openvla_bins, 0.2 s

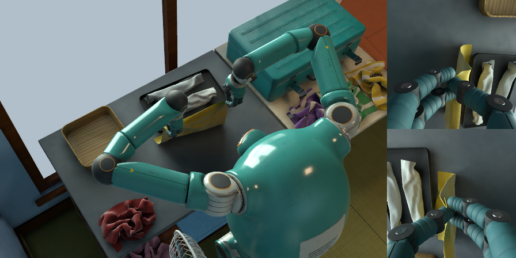R 134 -109 1784, -13 38 92, 51 82 -27, 0, tips 0 -5 145, 12 3 146, -12 5 147. L -82 0 1710, -12 37 92, -50 -82 26, 0, tips 0 3 145, 12 -4 147, -12 3 145. Base. Camera 2466, 2 -52 -85

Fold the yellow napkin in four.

123 112 117 137 125 130 0 128 128 128 128 128 128 128 128 128 124 112 116 135 124 131 0 128 128 128 128 128 128 128 128 128 128 128 128
